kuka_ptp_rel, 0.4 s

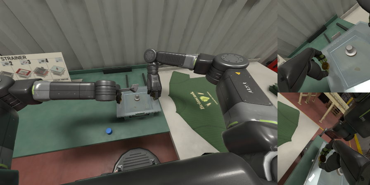R joints 91 31 -97 82 120 -105 -127, 409 -165 107, 0 1 -100, -100 0 0, 25, tips 15 26 125, 24 65 126, 7 67 126, -10 41 66, -21 39 59. L joints 89 30 -97 124 47 -88 97, 410 52 107, -1 -1 -100, -100 0 1, 27, tips 14 -25 124, 24 -67 125, 6 -66 125, -10 -40 66, -22 -39 60. Torso joints 328. Base. Head -9 49. Camera 79 -12 554, 63 -10 -77, -16 -99 0

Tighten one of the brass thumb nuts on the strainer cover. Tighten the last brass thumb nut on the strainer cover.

R: PTP_REL {A1 3.05, A2 -2.35, A3 -5.11, A4 0.90, A5 -0.86, A6 -0.29, A7 -8.60}
R: GRIP(5.8)
R: SET_thumb({thumb_x 1.6, thumb_y 19.5, thumb_z -6.0})
R: SET_index({index_x -0.9, index_y -8.4, index_z -3.0})
R: SET_middle({middle_x -1.0, middle_y -5.9, middle_z -3.1})
R: SET_ring({ring_x 0.0, ring_y 0.1, ring_z -2.5})
R: SET_little({little_x 0.4, little_y -0.3, little_z -1.8})
L: PTP_REL {A1 -0.95, A2 -3.45, A3 0.69, A4 -2.07, A5 1.37, A6 -7.23, A7 9.18}
L: GRIP(6.4)
L: SET_thumb({thumb_x 2.6, thumb_y -26.3, thumb_z -9.8})
L: SET_index({index_x -1.9, index_y 13.0, index_z -4.1})
L: SET_middle({middle_x -1.0, middle_y 11.6, middle_z -5.9})
L: SET_ring({ring_x 0.1, ring_y 0.2, ring_z -2.5})
L: SET_little({little_x 0.6, little_y 0.5, little_z -2.3})
SET_torso({t1 1.8})
